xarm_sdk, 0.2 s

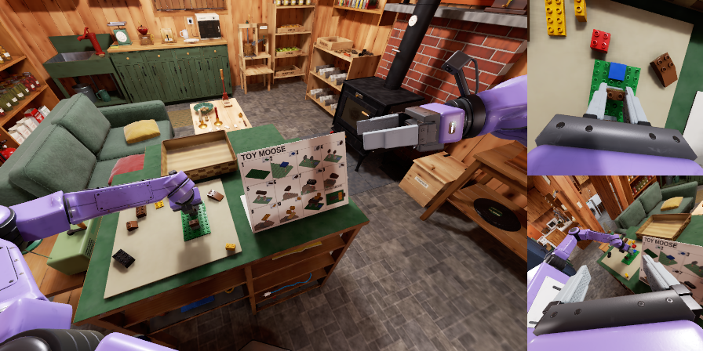R 488 -105 1314, -1 94 -33, 95 -10 -30, 94. L 509 382 907, 29 20 -93, 56 -83 0, 31. Base. Camera 128 17 1519, 70 15 -70, 21 -98 0
right.set_servo_cartesian([488.3, -104.9, 1314.2, -138.1, -63.6, 45.3])
right.set_gripper_position(850)
left.set_servo_cartesian([509.2, 382.2, 907.1, -179.9, -20.9, 34.3])
left.set_gripper_position(277)
base.move(0.0, 0.0, 0.0)

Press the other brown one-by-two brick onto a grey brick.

right.set_servo_cartesian([489.9, -104.6, 1313.7, -138.0, -63.5, 45.3])
left.set_servo_cartesian([509.6, 385.4, 905.0, -179.9, -20.9, 33.8])
left.set_gripper_position(2)
